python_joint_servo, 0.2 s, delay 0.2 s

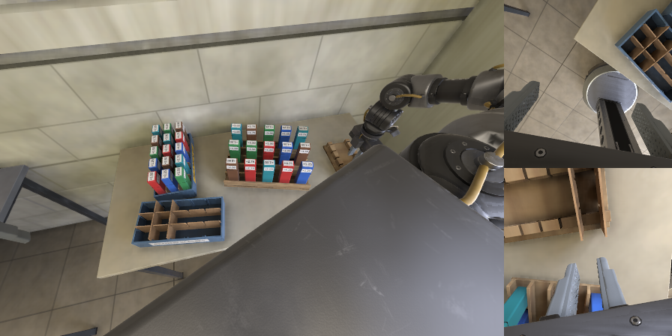R joints 91 96 -123 102 -59 -6 -157, 254 -631 996, -1 0 -100, -95 31 1, 22. L joints 127 48 -123 126 -73 18 164, 430 330 1237, 0 0 -100, 0 -100 0, 110. Torso joints 937. Base. Head -35 57. Camera 107 -40 1619, 44 -31 -84, -57 -82 0
right.servo_j([1.583, 1.674, -2.141, 1.786, -1.029, -0.110, -2.745])
right.gripper.move(0.022)
left.servo_j([2.223, 0.833, -2.138, 2.198, -1.273, 0.308, 2.859])
left.gripper.move(0.110)
torso.move(0.937)
base.move(0.000, 0.000, 0.000)
head.move(-0.605, 1.001)

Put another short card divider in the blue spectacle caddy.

right.servo_j([1.384, 1.618, -2.182, 1.479, -0.775, 0.073, -2.865])
left.servo_j([2.221, 0.835, -2.140, 2.197, -1.273, 0.305, 2.856])
